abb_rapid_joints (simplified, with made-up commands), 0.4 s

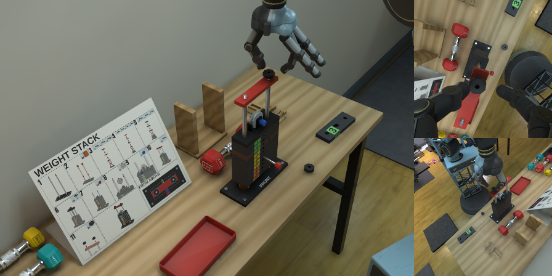R joints -36 26 -37 90 16 71 139, 718 107 401, -3 -1 -100, -79 -61 2, 42, tips 0 -33 176, 30 124 158, 0 32 178, -30 125 156. Torso joints 530. Camera -248 825 1186, 67 -35 -66, -49 -87 -4
MoveAbsJ [-35.8,26.3,-36.7,90.0,15.8,70.6,138.8], v10, fine, tool0;
g_MoveTo 41.8;
Set_thumb [0.0,-33.4,175.7];
Set_index [30.3,123.6,158.1];
Set_middle [0.0,31.7,177.6];
Set_ring [-30.3,125.3,156.5];
Set_torso [530.2];

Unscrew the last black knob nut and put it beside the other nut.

MoveAbsJ [-37.8,27.6,-39.0,89.0,17.4,71.1,150.8], v30, fine, tool0;
g_MoveTo 42.0;
Set_thumb [0.0,-33.2,176.0];
Set_index [30.3,125.0,156.6];
Set_middle [0.0,32.4,177.8];
Set_ring [-30.3,125.9,156.1];
